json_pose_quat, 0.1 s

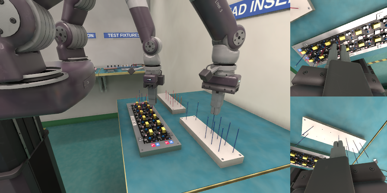R 549 -159 115, 0 0 -100, 54 -84 0, 0. L 378 13 99, 0 1 -100, -53 -85 -1, 12. Base. Camera 228 -516 326, 20 92 -35, 97 -22 -2
{"right": {"position": [0.549, -0.159, 0.115], "rotation": [0.000, -0.960, -0.280, 0.000], "gripper": 0.000}, "left": {"position": [0.378, 0.013, 0.099], "rotation": [0.005, -0.961, 0.275, -0.001], "gripper": 0.012}, "base": [0.000, 0.000, 0.000]}

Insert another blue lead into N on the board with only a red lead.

{"right": {"position": [0.545, -0.156, 0.153], "rotation": [-0.001, -0.960, -0.280, -0.001]}, "left": {"position": [0.379, 0.015, 0.126]}}
